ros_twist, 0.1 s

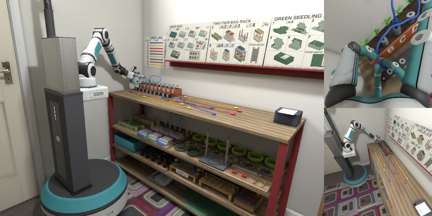R 747 238 881, 83 -27 -48, -49 6 -87, 23, tips 0 -19 132, 113 -37 129, 13 15 133, -13 15 133, -113 -37 129. Base. Camera -623 -1312 1173, 71 65 -27, 68 -74 2

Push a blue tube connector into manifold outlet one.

twist: {linear: {x: 0.005, y: 0.000, z: -0.007}, angular: {x: 0.00, y: 0.00, z: 0.00}}
gripper: {position: 0.008}
thumb: {thumb_x: 0.000, thumb_y: 0.000, thumb_z: 0.000}
index: {index_x: 0.000, index_y: 0.000, index_z: 0.000}
middle: {middle_x: -0.010, middle_y: 0.001, middle_z: 0.001}
ring: {ring_x: 0.000, ring_y: 0.000, ring_z: 0.000}
little: {little_x: 0.000, little_y: 0.000, little_z: 0.000}
cmd_vel: {linear: {x: 0.000, y: 0.000}, angular: {z: 0.00}}
